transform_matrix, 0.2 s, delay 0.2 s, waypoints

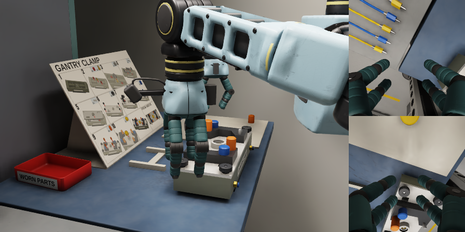R 335 -192 123, -4 8 -100, -97 -23 2, 32, tips 19 -24 131, 19 24 131, -19 23 131, -19 -24 131. L 327 317 149, 0 0 -100, 34 -94 0, 52, tips 18 34 131, 19 -34 131, -19 -34 131, -19 34 131. Base. Camera 225 847 370, 21 -94 -26, -98 -22 0
right matrix: 0.230 -0.972 -0.038 0.335 -0.969 -0.233 0.082 -0.192 -0.089 0.018 -0.996 0.123; gripper: 0.032; thumb: 0.019 -0.024 0.131; index: 0.019 0.024 0.131; middle: -0.019 0.023 0.131; ring: -0.019 -0.024 0.131
left matrix: 0.941 0.337 0.002 0.327 0.337 -0.941 -0.003 0.317 0.001 0.003 -1.000 0.149; gripper: 0.052; thumb: 0.018 0.034 0.131; index: 0.019 -0.034 0.131; middle: -0.019 -0.034 0.131; ring: -0.019 0.034 0.131
base: 0.000 0.000 0.000

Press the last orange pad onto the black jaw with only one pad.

right matrix: 0.230 -0.972 -0.046 0.312 -0.971 -0.233 0.063 -0.320 -0.072 0.030 -0.997 0.099; index: 0.019 0.025 0.131; middle: -0.019 0.024 0.131
left matrix: 0.943 0.332 0.004 0.328 0.332 -0.943 -0.002 0.317 0.003 0.003 -1.000 0.148; middle: -0.019 -0.035 0.131; ring: -0.019 0.035 0.131
